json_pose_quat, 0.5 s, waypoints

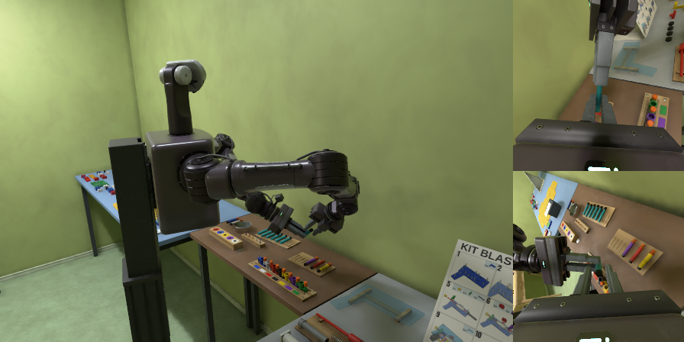R 482 -14 189, -25 69 -68, 73 -32 -60, 26. L 464 19 164, 69 -49 -54, -71 -60 -36, 9. Base. Camera -94 -1100 741, 32 91 -26, 94 -34 -5
{"right": {"position": [0.482, -0.014, 0.189], "rotation": [0.398, -0.811, -0.425, -0.056], "gripper": 0.026}, "left": {"position": [0.464, 0.019, 0.164], "rotation": [0.043, 0.757, -0.443, 0.479], "gripper": 0.009}, "base": [0.000, 0.000, 0.000]}

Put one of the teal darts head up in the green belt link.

{"right": {"position": [0.479, -0.010, 0.185], "rotation": [0.395, -0.811, -0.427, -0.057], "gripper": 0.020}}
